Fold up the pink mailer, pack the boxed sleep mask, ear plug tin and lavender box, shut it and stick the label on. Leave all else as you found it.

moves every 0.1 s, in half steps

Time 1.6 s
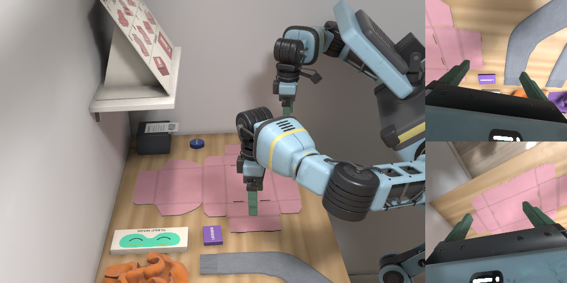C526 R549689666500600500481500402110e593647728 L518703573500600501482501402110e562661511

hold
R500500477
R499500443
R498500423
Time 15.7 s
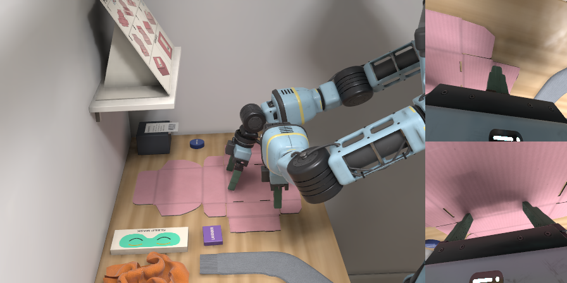C526 R503734657466594500501500400110e596663661 L534726603500600500499500400000e547660528

R507518499
R517522499
R537524499
R560524499
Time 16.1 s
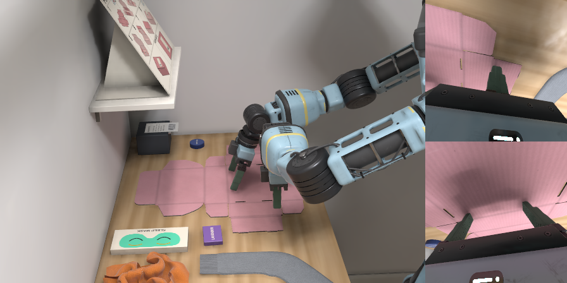C526 R506734656464593500501500400110e600666665 L534726603500600500500500400000e547660528

R574524501
R574524504
R571524503
R572524502e551524536
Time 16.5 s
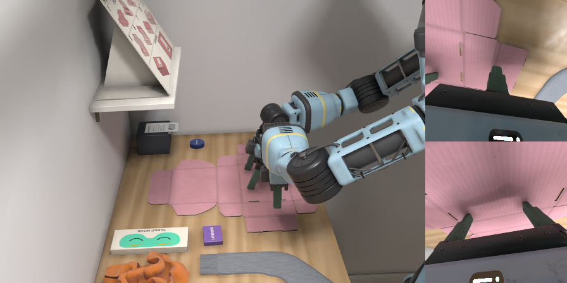C526 R519734657463593500501500400110e612675676 L534726603500600500500500400000e547660528

R572524502
R572524502
R571524501
R574524501
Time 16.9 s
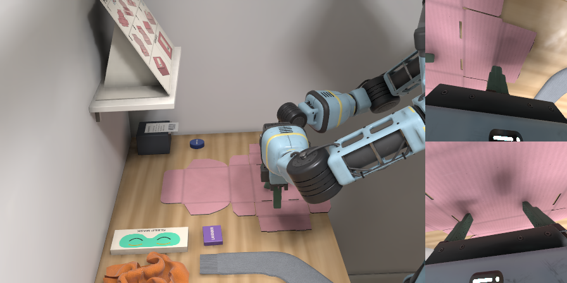C526 R532734657462593500501500400110e623679683 L534726603500600500500500400000e547660528

R572524502
R571524501
R571524501
R572524502
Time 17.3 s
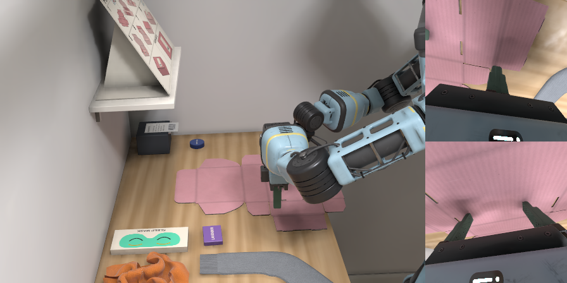C526 R543734657463593500501500400110e633681688 L534726603500600500500500400000e547660528

R571524501
R566524500
R546524500
hold
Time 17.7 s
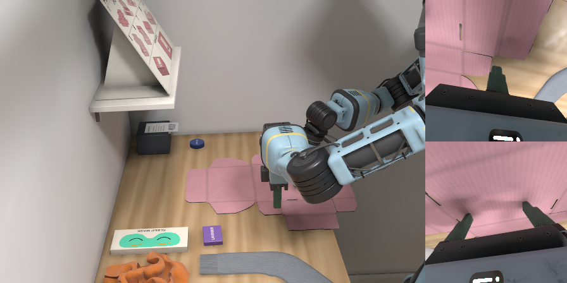C526 R553734657463593500501500400110e641682692 L534726603500600500500500400000e547660528

hold
R516524501
R516524501499500493500
hold
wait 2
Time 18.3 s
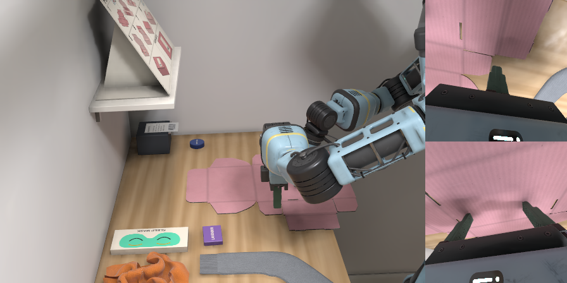C526 R553734657463593500501500400110e642682692 L534726603500600500500500400000e547660528

L493516498
L488532497
L488536497
L490530497
